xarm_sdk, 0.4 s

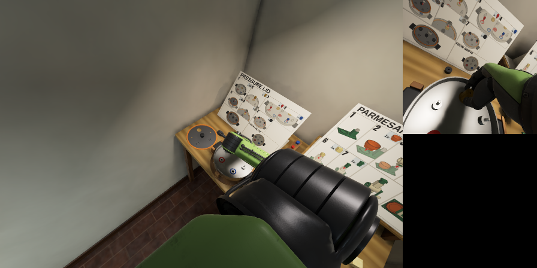R 292 -436 76, 0 0 -100, -12 -99 0, 16, tips 14 30 124, 24 62 125, 6 62 125, -10 42 56. Base. Head -37 54. Camera 108 -45 771, 46 -35 -81, -61 -80 0
arm.set_servo_cartesian([291.8, -436.2, 75.6, -179.9, -0.3, -7.0])
arm.set_gripper_position(145)
arm.move_thumb(14.4, 30.4, 124.1)
arm.move_index(24.3, 61.7, 125.5)
arm.move_middle(5.6, 62.1, 125.5)
arm.move_ring(-10.1, 42.3, 56.1)
base.move(0.0, 0.0, 0.0)
head.move(-37.2, 54.4)

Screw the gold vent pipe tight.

arm.set_servo_cartesian([291.8, -436.7, 75.3, -181.1, -0.4, -26.7])
arm.set_gripper_position(12)
arm.move_thumb(16.8, 45.6, 119.4)
arm.move_index(22.6, 53.5, 122.9)
arm.move_middle(5.4, 54.0, 122.5)
arm.move_ring(-10.0, 42.8, 56.1)
